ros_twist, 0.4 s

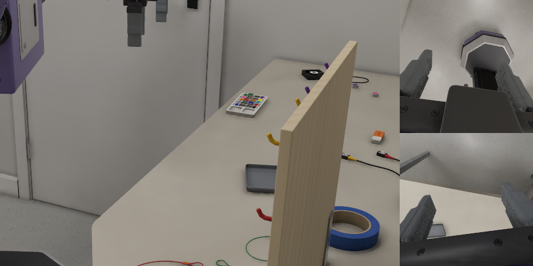R 398 -147 244, 0 0 -100, 0 100 0, 94. L 438 276 202, 0 0 -100, 0 -100 0, 94. Base. Camera 498 -1548 598, 3 92 -38, 100 -2 4

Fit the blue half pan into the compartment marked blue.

right_twist: {linear: {x: 0.000, y: 0.000, z: 0.000}, angular: {x: 0.00, y: 0.00, z: 0.00}}
right_gripper: {position: 0.094}
left_twist: {linear: {x: 0.001, y: 0.001, z: -0.001}, angular: {x: 0.00, y: 0.00, z: 0.00}}
left_gripper: {position: 0.094}
cmd_vel: {linear: {x: 0.256, y: 0.006}, angular: {z: 0.134}}
